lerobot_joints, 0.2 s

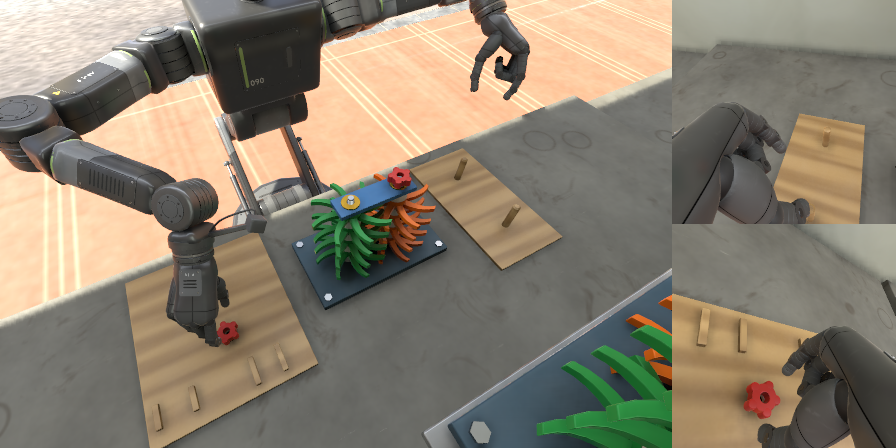R joints 108 51 -103 94 -121 72 -103, 617 -311 56, 0 0 -100, 89 -46 0, 35, tips 15 13 124, 15 82 125, 6 44 74, -10 40 66, -22 39 59. L joints 136 84 -100 121 77 -74 84, 486 352 234, 29 -41 -87, -81 -58 0, 33, tips 15 -14 124, 15 -80 125, 7 -43 74, -10 -40 66, -21 -39 60. Torso joints 175. Base. Camera 905 -223 626, -54 26 -80, 46 89 -1
{"right_j1.pos": 108.5, "right_j2.pos": 50.9, "right_j3.pos": -102.8, "right_j4.pos": 94.1, "right_j5.pos": -121.4, "right_j6.pos": 72.3, "right_j7.pos": -102.6, "right_grip.pos": 36, "right_thumb_x.pos": 14.6, "right_thumb_y.pos": 12.7, "right_thumb_z.pos": 124.3, "right_index_x.pos": 14.7, "right_index_y.pos": 81.5, "right_index_z.pos": 125.0, "right_middle_x.pos": 6.1, "right_middle_y.pos": 43.6, "right_middle_z.pos": 74.1, "right_ring_x.pos": -9.7, "right_ring_y.pos": 40.2, "right_ring_z.pos": 65.8, "right_little_x.pos": -21.6, "right_little_y.pos": 38.6, "right_little_z.pos": 59.5, "left_j1.pos": 136.2, "left_j2.pos": 83.8, "left_j3.pos": -99.7, "left_j4.pos": 120.9, "left_j5.pos": 77.5, "left_j6.pos": -74.5, "left_j7.pos": 84.3, "left_grip.pos": 34, "left_thumb_x.pos": 14.6, "left_thumb_y.pos": -13.8, "left_thumb_z.pos": 124.2, "left_index_x.pos": 14.6, "left_index_y.pos": -79.7, "left_index_z.pos": 125.3, "left_middle_x.pos": 6.6, "left_middle_y.pos": -43.2, "left_middle_z.pos": 74.1, "left_ring_x.pos": -9.6, "left_ring_y.pos": -40.0, "left_ring_z.pos": 66.1, "left_little_x.pos": -21.4, "left_little_y.pos": -39.5, "left_little_z.pos": 59.9, "t1.pos": 174.7, "forward.pos": 0.0, "left.pos": 0.0, "turn_left.pos": 0.0}

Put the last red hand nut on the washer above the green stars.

{"right_j1.pos": 108.3, "right_j2.pos": 50.6, "right_j3.pos": -103.7, "right_j4.pos": 93.6, "right_j5.pos": -121.7, "right_j6.pos": 71.4, "right_j7.pos": -102.3, "right_grip.pos": 36, "right_thumb_x.pos": 13.8, "right_thumb_y.pos": 12.6, "right_thumb_z.pos": 124.1, "right_index_x.pos": 14.7, "right_index_y.pos": 82.2, "right_index_z.pos": 125.1, "right_middle_x.pos": 6.1, "right_middle_y.pos": 43.7, "right_middle_z.pos": 73.8, "right_ring_x.pos": -9.8, "right_ring_y.pos": 40.2, "right_ring_z.pos": 65.7, "right_little_x.pos": -21.4, "right_little_y.pos": 38.6, "right_little_z.pos": 59.5, "left_j1.pos": 136.2, "left_j2.pos": 83.7, "left_j3.pos": -99.7, "left_j4.pos": 120.8, "left_j5.pos": 77.5, "left_j6.pos": -74.5, "left_j7.pos": 84.3, "left_grip.pos": 34, "left_thumb_x.pos": 14.7, "left_thumb_y.pos": -14.3, "left_thumb_z.pos": 124.2, "left_index_x.pos": 14.6, "left_index_y.pos": -79.9, "left_index_z.pos": 125.3, "left_middle_x.pos": 6.6, "left_middle_y.pos": -43.2, "left_middle_z.pos": 74.2, "left_ring_x.pos": -9.6, "left_ring_y.pos": -40.0, "left_ring_z.pos": 66.2, "left_little_x.pos": -21.2, "left_little_y.pos": -39.5, "left_little_z.pos": 60.0, "t1.pos": 174.6, "forward.pos": 0.1, "left.pos": 0.0, "turn_left.pos": 0.0}
